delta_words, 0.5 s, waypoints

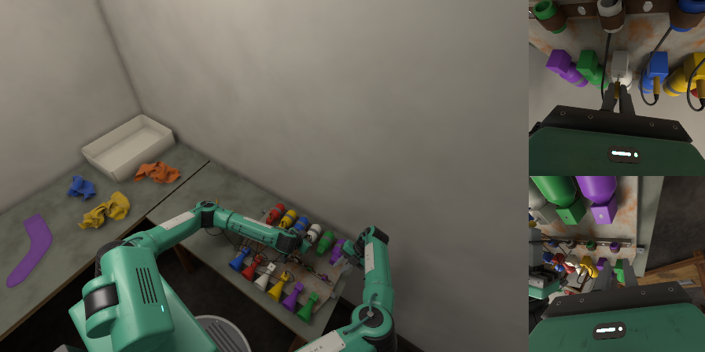R 323 1040 405, -49 85 -21, 77 32 -55, 22. L 211 1063 546, 54 72 44, -64 1 76, 10. Base. Camera 1145, 1 76 66, 100 -1 0

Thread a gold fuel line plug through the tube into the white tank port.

R right 0 L down 18 close 10 B500500500
